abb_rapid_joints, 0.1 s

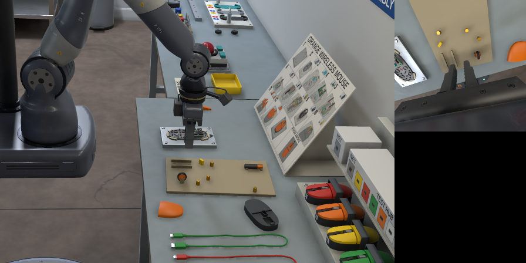R joints 12 29 107 1 44 -9, 415 -73 903, 0 1 -100, -7 -100 -1, 17. Torso joints 503. Base. Camera 176 -1511 1697, 16 87 -46, 99 -14 8
MoveAbsJ [12.0,29.4,106.9,0.6,43.9,-8.6], vmax, fine, tool0;
g_MoveTo 17.5;
Set_torso [502.7];
Set_base [0.0,0.0,0.0];

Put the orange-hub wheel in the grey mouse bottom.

MoveAbsJ [17.2,30.3,107.4,-0.1,42.5,-12.8], vmax, fine, tool0;
g_MoveTo 16.9;
Set_base [-0.1,0.0,0.0];
